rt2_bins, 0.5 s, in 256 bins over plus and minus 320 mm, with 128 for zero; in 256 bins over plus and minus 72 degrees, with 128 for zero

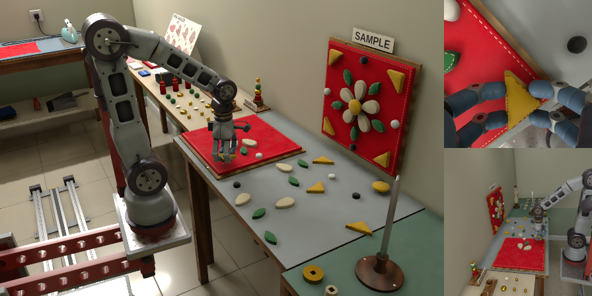R 595 7 48, 0 -1 -100, -58 -81 1, 22, tips 18 -19 130, 18 19 131, -18 20 131, -18 -19 130. Base. Camera 206 -1093 756, 28 82 -50, 93 -35 -5

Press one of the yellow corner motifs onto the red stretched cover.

0 127 130 125 128 128 125 240 128 128 128 128 128 128 128 128 128 128 128 129 128 128 128
